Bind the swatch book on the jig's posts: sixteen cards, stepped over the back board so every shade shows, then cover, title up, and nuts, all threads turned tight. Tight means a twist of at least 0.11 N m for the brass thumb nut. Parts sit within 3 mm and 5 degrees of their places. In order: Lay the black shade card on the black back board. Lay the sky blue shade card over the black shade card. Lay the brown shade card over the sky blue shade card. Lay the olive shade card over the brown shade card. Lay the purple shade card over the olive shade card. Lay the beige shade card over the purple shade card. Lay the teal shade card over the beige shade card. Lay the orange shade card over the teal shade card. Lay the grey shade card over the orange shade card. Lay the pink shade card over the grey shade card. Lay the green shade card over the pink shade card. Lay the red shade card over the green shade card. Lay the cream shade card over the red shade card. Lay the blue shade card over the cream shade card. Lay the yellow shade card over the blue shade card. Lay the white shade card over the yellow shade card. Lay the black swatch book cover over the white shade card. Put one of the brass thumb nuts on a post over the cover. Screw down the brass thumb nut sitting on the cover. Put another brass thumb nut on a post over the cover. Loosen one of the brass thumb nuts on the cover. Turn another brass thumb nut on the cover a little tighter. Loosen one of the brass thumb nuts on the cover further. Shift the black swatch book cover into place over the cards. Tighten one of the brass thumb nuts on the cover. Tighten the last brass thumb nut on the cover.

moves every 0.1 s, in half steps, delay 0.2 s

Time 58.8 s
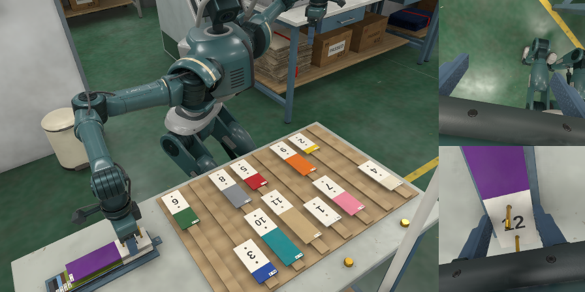C540 R438689377500600500446500584055e407630446 L591648589500600501453500412110e568627652

hold
hold
hold
R500498500
R500490500
R500478500
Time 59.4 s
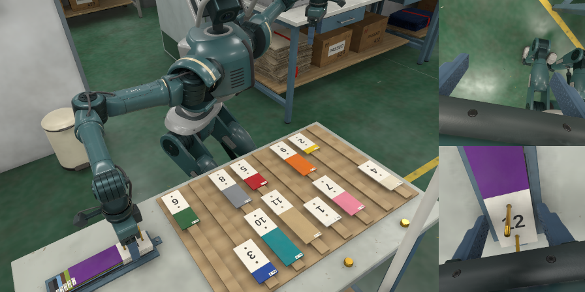C540 R438690377500600500446500584066e407630446 L591648589500600501453500412110e568627652

R500458500
R502440501
R515426505502494501500e504492495
R536424512502484501500e506496492
R570444524500468500500
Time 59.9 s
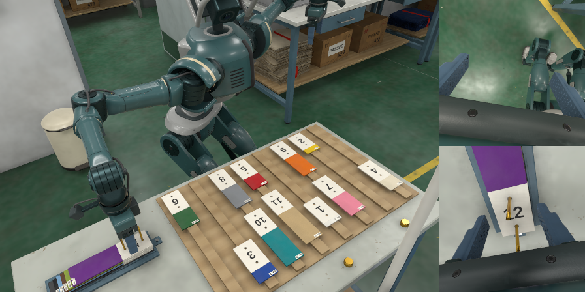C540 R438680377500600500446500584066e407628446 L591648589500600501453500412110e568627652

R598470534500456500500
R612490538502452501500
R615502537503452499500
R614506539503450499500
R614506539501450498500e539516451
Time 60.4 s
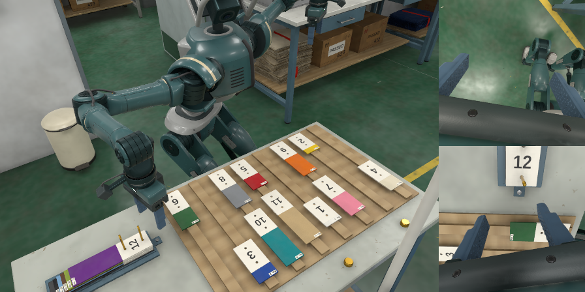C540 R460669385499600500421500561066e412627440 L591648589500600501453500412110e568627652

R612504538501452498500e545522448
R614506539501452498500e555520443
R613506541500452500500e565522441
R611508540500452500500
R614510539501452498500
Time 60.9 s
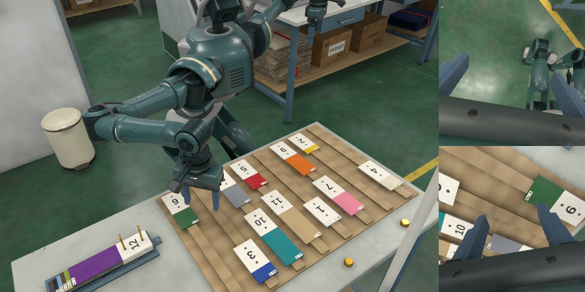C540 R489671396500600500402500521066e425632426 L591648589500600501453501412110e568627652

R614516539503452499500
R609522539502452501500
R602526536500454500500
R591532531501458498500
R576538527501464498500
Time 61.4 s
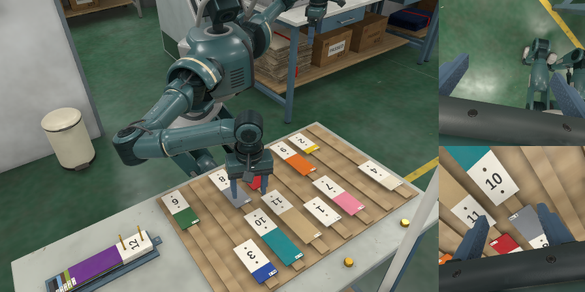C540 R519675406499600500403499476066e449641412 L591648589500600501453500412110e568627652

R555542520500470500500
R536540513498476499500e530508496
R519534506498484499500
R507526503501492498500
R502516501501496498500
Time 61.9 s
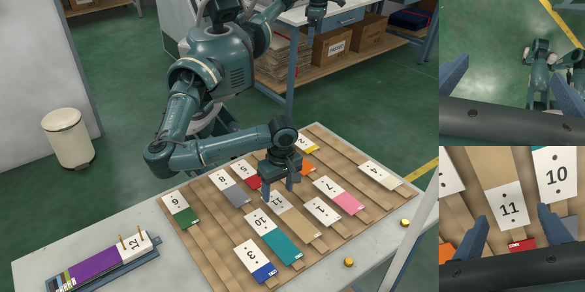C540 R534684412499600500413499451066e461645410 L591648589500600501453500412110e568627652

hold
R500500500500500500500
hold
hold
R500512500
R500524500
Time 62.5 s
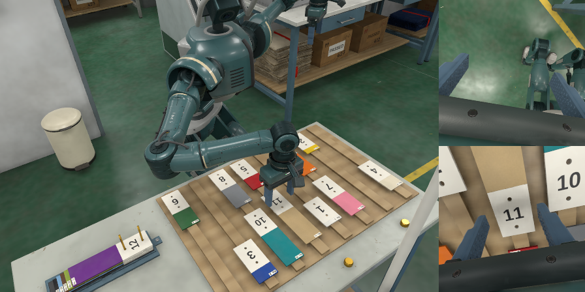C540 R535687412500600500415500447066e461645410 L591648589500600501453500412110e568627652

R499530502
R497526501
R498518499
R500510500500498500460
R502504501500498500460
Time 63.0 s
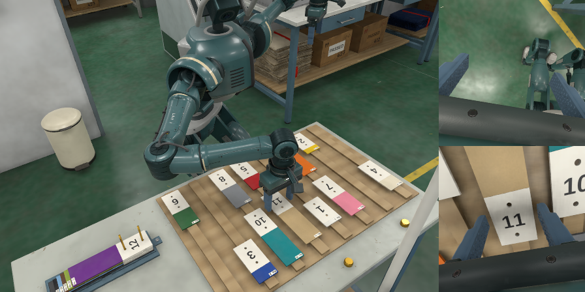C540 R535693412500600500415500447066e460647410 L591648589500600501453500412110e568627652

R500500500500500500460
R500500500500500500460
R500500500500500500490
R500500500500500500490
R500500500500500500490
hold
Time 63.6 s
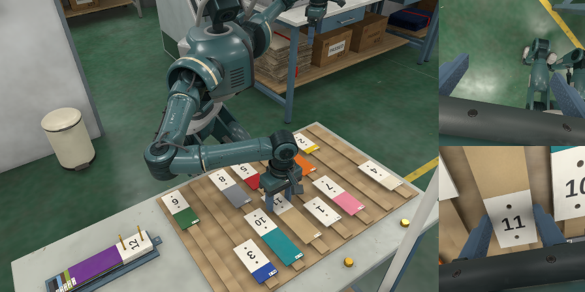C540 R535694412500600500416500446055e460647410 L591648589500600501453500412110e568627652

R500498500
R500488500500502500500
R500476500500504500500
R496458498500510500500
R489440495500518500500
R470426489500530500500
R447424481500538500500
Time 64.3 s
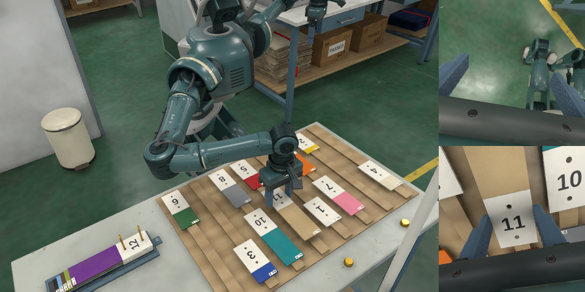C540 R534685412500600500412500453055e460645410 L591648589500600501453500412110e568627652

R421434472500544500500
R400450465500548500500
R389468460500550500500
R385484458499548502500
R382494460499548502500e404474554
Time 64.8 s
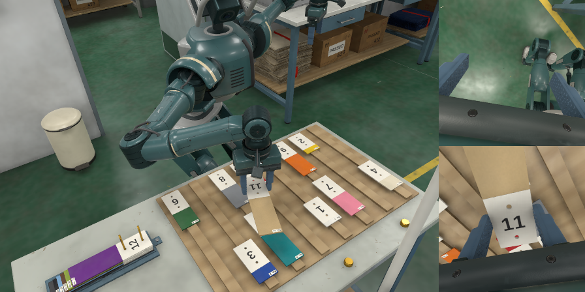C540 R512670404501600500400501492055e441637416 L591648589500600501453500412110e568627652

R381498459499550502500
R381498459500550500500
R383498458500548500500
R382498459499548502500
R381500459499548502500
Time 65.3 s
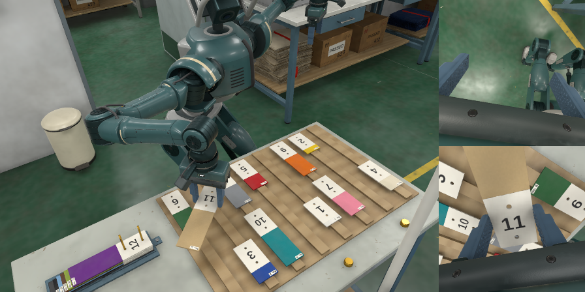C540 R484670394500600500405500532055e422632428 L591648589500600501453500412110e568627652

R382500459499548502500e461492549
R386500461499548502500
R398502464499542502500
R409504469497536501500
R426508474497530501500
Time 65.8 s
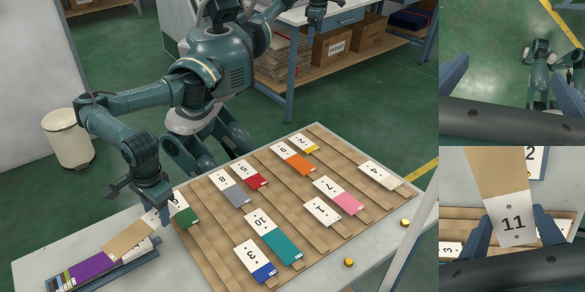C540 R452670382500600501431500572055e409627443 L591648589500600501453500412110e568627652

R442512479499524502500
R461514485499516502500
R477514492500508500500
R488510497500504500500
hold
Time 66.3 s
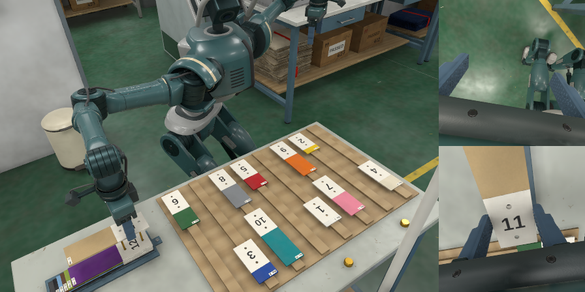C540 R438673377500600500446500584055e408626446 L591648589500600501453500412110e568627652

hold
hold
R502500501
R502504501500498500500
R500508500
R500510500
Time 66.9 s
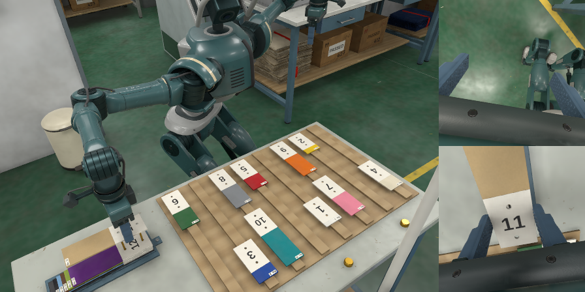C540 R437674377500600500446500584055e408627446 L591648589500600501453500412110e568627652

R500508500
R500508500
R500508500
R500508500
R500506500
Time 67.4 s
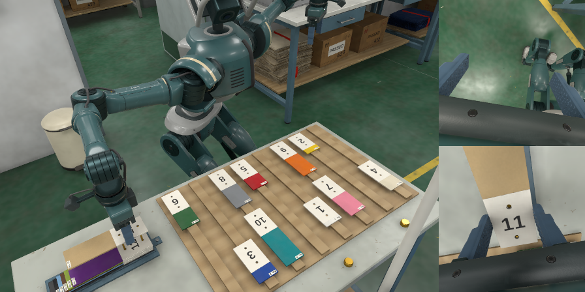C540 R437676377500600500446500584055e407627446 L591648589500600501453500412110e568627652

R500504500
Re498510499
hold
hold
hold
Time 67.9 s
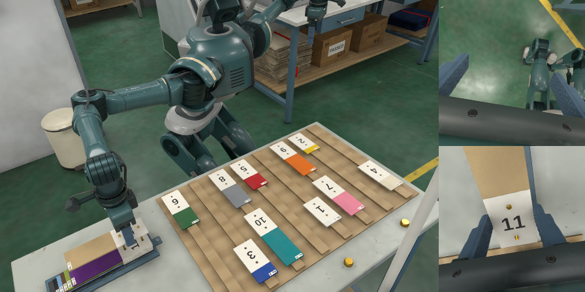C540 R437677377500600500446500584055e407628446 L591648589500600501453500412110e568627652

R500508500
R500520500
R500538500
R498548499
R497544501
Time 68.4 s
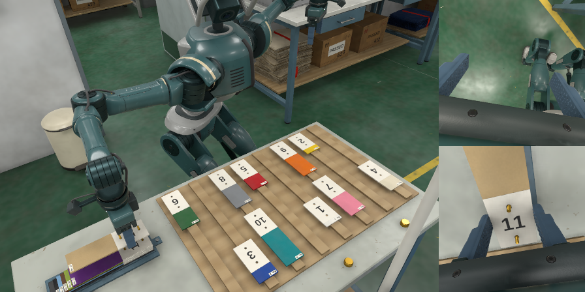C540 R438682377500600500446500584055e407629446 L591648589500600501453500412110e568627652

R499532502
R500518500
R500508500500498500511
hold
R500500500500500500500
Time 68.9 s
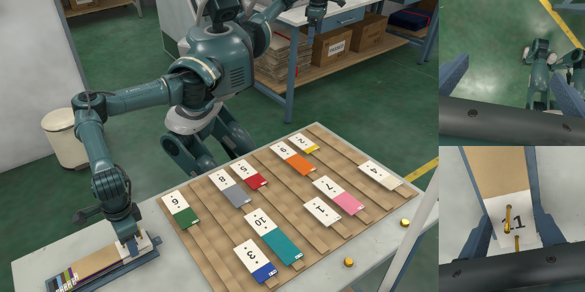C540 R437689377500600500446500584059e407630446 L591648589500600501453500412110e568627652

hold
R500498500
R500490500
R500478500
R500458500
R504440500500498500500e503492499
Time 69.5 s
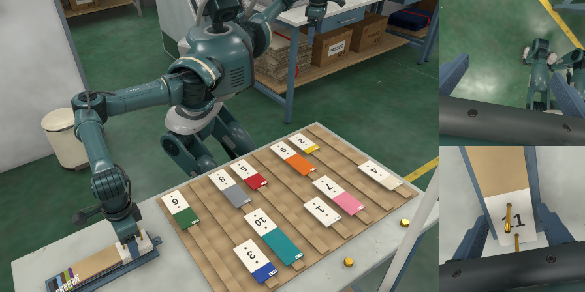C540 R437689377500600500446500584066e407629446 L591648589500600501453500412110e568627652

R520428504500490500500e505496493
R544428508500476500500
R575450513500462500500
R599476519502452501500
R609494521502448501500
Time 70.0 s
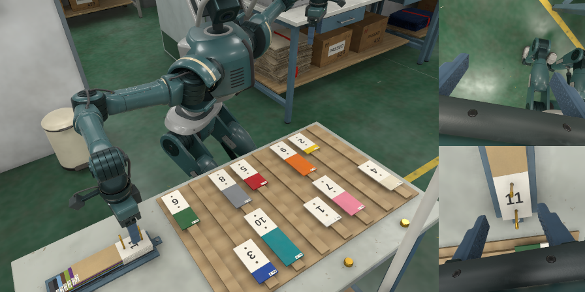C540 R444671379500600499436500577066e409627444 L591648589500600501453500412110e568627652

R610502522500446500500
R610506522501446498500e535520454
R610506522503446499500
R610506522503446499500
R612508523500446500500
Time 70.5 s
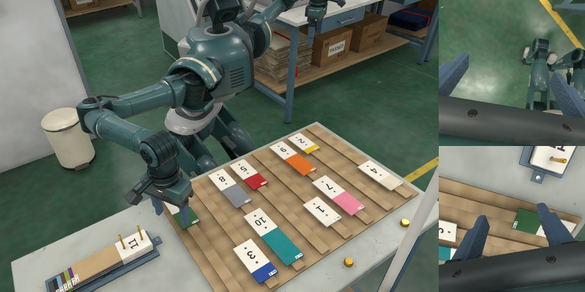C540 R469670384500600500409500542066e415629435 L591648589500600501453500412110e568627652

R610512522500446500500
R609516521500446500500
R607522520501448498500
R602526521501450498500
R590534520500454500500
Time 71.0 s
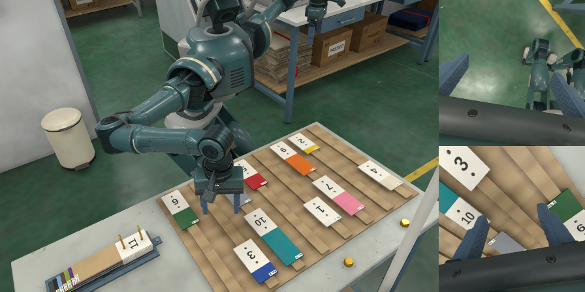C540 R501673391499600500401499488066e436636418 L591648589500600501453500412110e568627652

R574538515500458500500
R551542509501466498500
R534542508501474498500
R517536505500482500500
R508526501500488500500
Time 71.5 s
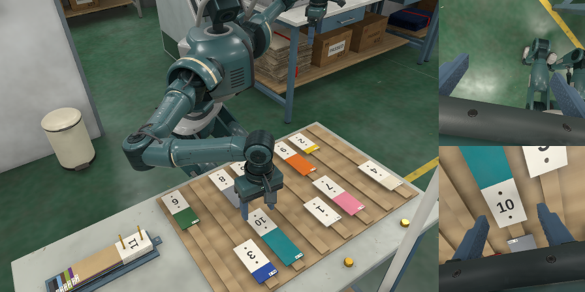C540 R521682395500600500412500452066e449642413 L591648589500600501453500412110e568627652

R503514499
R500504500
hold
hold
hold
